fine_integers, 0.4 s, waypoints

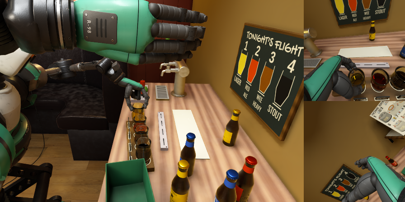R 497 -275 488, 79 61 -4, 61 -79 -6, 96, tips 15 -12 123, 21 106 124, 4 106 125, -13 107 122, -28 104 102. L 558 118 109, 5 -44 -90, -100 -9 0, 42, tips 15 -17 124, 24 -74 125, 7 -73 125, -10 -42 56, -22 -41 51. Base. Camera 375 -580 509, 29 84 -46, 95 -32 3
49710,-27546,48798,-18857,-5762,-17701,9600,1493,-1205,12306,2112,10565,12424,394,10633,12532,-1255,10668,12163,-2815,10436,10223,55795,11785,10943,20699,-18847,4827,4167,1487,-1694,12432,2372,-7394,12523,663,-7329,12524,-1042,-4198,5626,-2180,-4130,5150,0,0,0

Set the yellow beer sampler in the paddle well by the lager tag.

49690,-27562,48752,-18855,-5760,-17702,9600,1492,-1200,12307,2112,10562,12425,393,10631,12533,-1256,10666,12164,-2815,10434,10224,55857,11765,10163,20790,-18787,4954,2751,1623,-3560,12120,2250,-6446,12400,644,-6473,12294,-1062,-4218,5582,-2106,-4046,5236,-46,68,2
